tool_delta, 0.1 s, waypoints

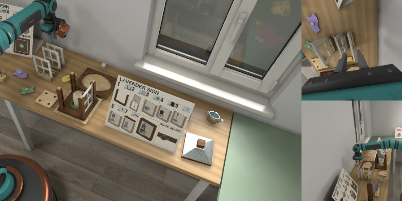R -437 989 1240, 0 100 0, 34 0 94, 30. Base. Camera 1953, 12 76 64, 99 -15 0

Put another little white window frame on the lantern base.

R500500515 B501500500
